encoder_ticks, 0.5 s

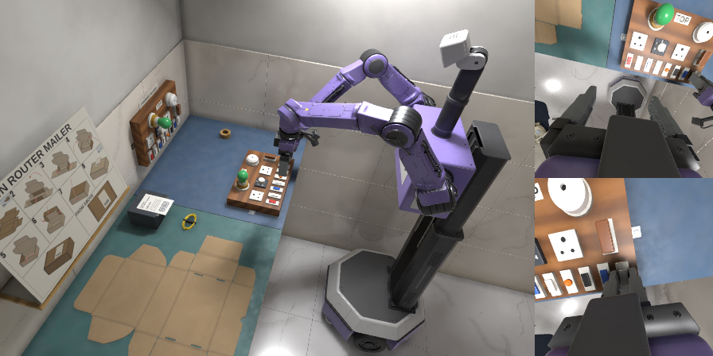R joints 132 0 18 93 -20 -37 47, 569 -138 74, 20 -1 -98, -4 -100 0, 21. L joints 148 2 19 81 12 -83 44, 554 141 273, 0 0 -100, 0 -100 0, 94. Torso joints 722. Base. Camera 486 1151 1162, 9 -72 -69, -98 -19 7
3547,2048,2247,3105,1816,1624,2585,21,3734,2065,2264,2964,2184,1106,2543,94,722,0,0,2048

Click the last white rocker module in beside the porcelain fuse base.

3537,2044,2244,3101,1813,1632,2584,0,3734,2065,2264,2964,2184,1106,2543,94,722,0,0,2048
